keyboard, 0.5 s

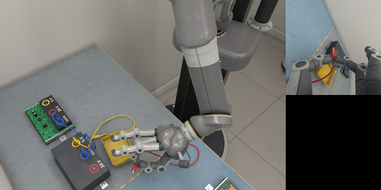R -13 723 322, -82 50 -30, -56 -81 19, 4, tips 0 -16 159, 30 103 172, 0 12 161, -30 103 172. Camera 1701, 1 77 63, 100 -1 0

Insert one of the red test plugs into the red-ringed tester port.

> a43 r15 w7 i26 q19 j15 x4 thumb 0 2 -1 index 0 -1 1 middle 0 -3 -3 ring 0 -1 0
